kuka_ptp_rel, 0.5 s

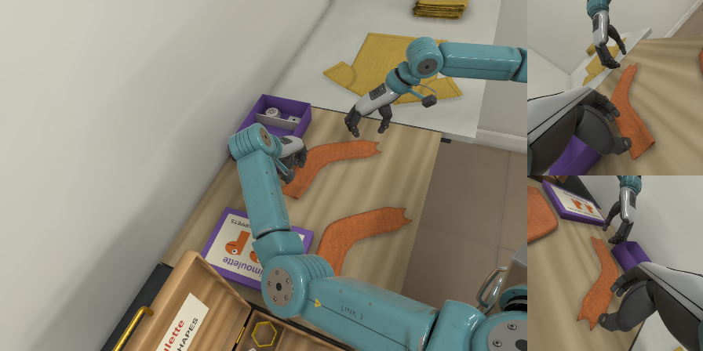R joints 71 34 -61 91 68 -64 -3, 584 -113 850, 0 0 -100, 63 78 0, 46, tips 15 16 124, 21 77 125, 4 78 125. L joints 70 20 -43 65 72 -78 -44, 623 114 847, 0 0 -100, -32 95 0, 43, tips 15 -18 124, 21 -75 125, 4 -76 125. Torso joints 226. Base. Camera 169 425 1544, 56 -28 -78, -61 -78 -16

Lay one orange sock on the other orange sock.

R: PTP_REL {A1 -3.01, A2 -0.44, A3 -0.60, A4 -2.48, A5 -0.64, A6 3.36, A7 -3.23}
R: GRIP(46.6)
L: PTP_REL {A1 -2.02, A2 -1.03, A3 -0.30, A4 -3.21, A5 -0.63, A6 2.90, A7 -3.26}
L: GRIP(43.6)
